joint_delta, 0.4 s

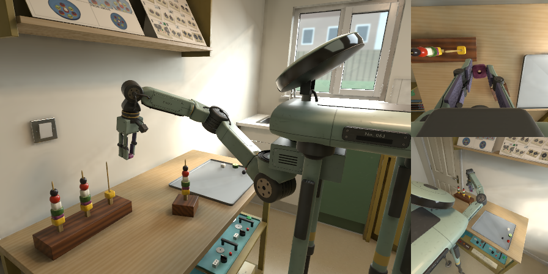R joints 24 119 -76 77 -74 103 -120, 763 179 254, 19 -1 -98, -3 -100 0, 29. Torso joints 618. Base. Camera 32 809 574, 49 -83 -27, -86 -52 1

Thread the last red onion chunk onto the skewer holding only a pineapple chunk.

R336510439297459516423497 B500500500
